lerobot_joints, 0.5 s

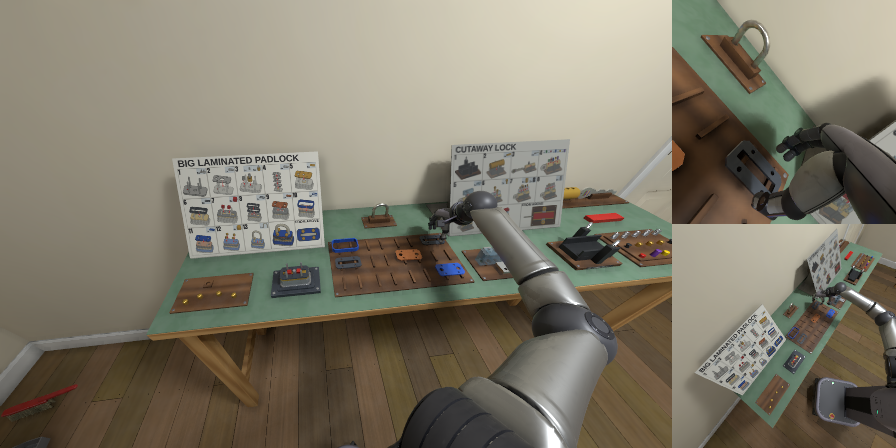R joints 149 102 44 75 -106 -62 3, 413 -613 47, 0 0 -100, 89 -45 0, 49, tips 13 9 104, 20 71 106, 5 71 106, -8 34 55. Torso joints 710. Base. Head -32 40. Camera 122 -48 543, 65 -41 -64, -53 -85 0
{"j1.pos": 148.8, "j2.pos": 102.4, "j3.pos": 43.8, "j4.pos": 74.9, "j5.pos": -105.6, "j6.pos": -61.7, "j7.pos": 3.4, "grip.pos": 61, "thumb_x.pos": 12.7, "thumb_y.pos": 8.8, "thumb_z.pos": 104.4, "index_x.pos": 20.1, "index_y.pos": 70.6, "index_z.pos": 105.6, "middle_x.pos": 5.2, "middle_y.pos": 70.7, "middle_z.pos": 105.6, "ring_x.pos": -8.3, "ring_y.pos": 33.6, "ring_z.pos": 55.0, "t1.pos": 709.8, "forward.pos": 0.0, "left.pos": 0.0, "turn_left.pos": 0.0, "pan.pos": -32.0, "tilt.pos": 39.9}

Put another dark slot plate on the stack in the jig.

{"j1.pos": 148.1, "j2.pos": 102.5, "j3.pos": 40.8, "j4.pos": 74.4, "j5.pos": -104.8, "j6.pos": -58.1, "j7.pos": 3.7, "grip.pos": 62, "thumb_x.pos": 12.8, "thumb_y.pos": 8.5, "thumb_z.pos": 104.4, "index_x.pos": 20.1, "index_y.pos": 70.7, "index_z.pos": 105.6, "middle_x.pos": 5.2, "middle_y.pos": 70.5, "middle_z.pos": 105.5, "ring_x.pos": -8.3, "ring_y.pos": 33.6, "ring_z.pos": 54.4, "t1.pos": 709.7, "forward.pos": -0.1, "left.pos": -0.1, "turn_left.pos": 0.0, "pan.pos": -31.9, "tilt.pos": 39.9}
